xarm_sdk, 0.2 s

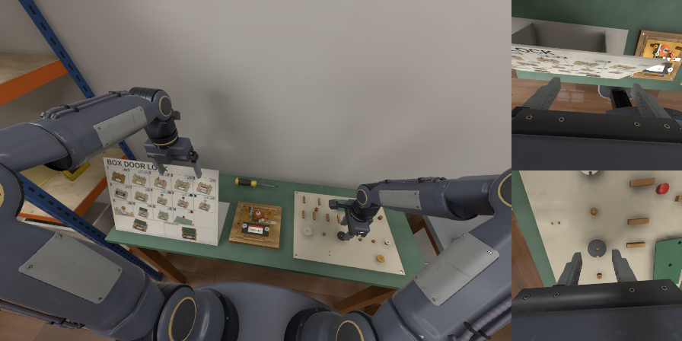R 399 -270 928, 0 1 -100, 100 0 0, 46. L 404 298 1152, 0 0 -100, 0 -100 0, 110. Base. Camera 50 11 1590, 66 10 -74, 14 -99 0
right.set_servo_cartesian([398.6, -269.6, 928.3, 180.0, -0.3, 90.1])
right.set_gripper_position(356)
left.set_servo_cartesian([403.7, 298.3, 1152.3, 180.0, 0.1, 0.0])
left.set_gripper_position(850)
base.move(0.0, 0.0, 0.0)

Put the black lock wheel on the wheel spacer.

right.set_servo_cartesian([398.4, -274.9, 910.6, 180.0, -0.1, 90.0])
left.set_servo_cartesian([403.8, 298.4, 1152.2, 180.0, 0.0, 0.0])
